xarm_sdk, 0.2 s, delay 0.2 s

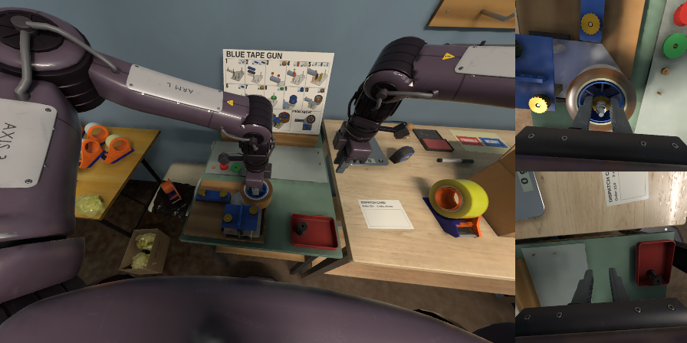R 483 -207 1033, 0 -1 -100, -100 0 0, 25. L 433 42 947, 0 0 -100, 100 0 0, 27. Base. Head 6 53. Camera 130 6 1437, 60 6 -80, 10 -100 0
right.set_servo_cartesian([483.5, -207.4, 1032.8, 179.9, -0.3, -90.0])
right.set_gripper_position(190)
left.set_servo_cartesian([433.0, 41.9, 947.5, 179.9, -0.1, 90.0])
left.set_gripper_position(206)
base.move(0.0, 0.0, 0.0)
head.move(5.7, 52.6)

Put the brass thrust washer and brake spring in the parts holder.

right.set_servo_cartesian([483.4, -207.5, 1032.8, 180.0, -0.3, -90.0])
left.set_servo_cartesian([433.7, 41.8, 978.2, 179.9, -0.1, 90.0])
left.set_gripper_position(144)
base.move(0.0, -0.1, 0.0)
head.move(5.8, 52.6)
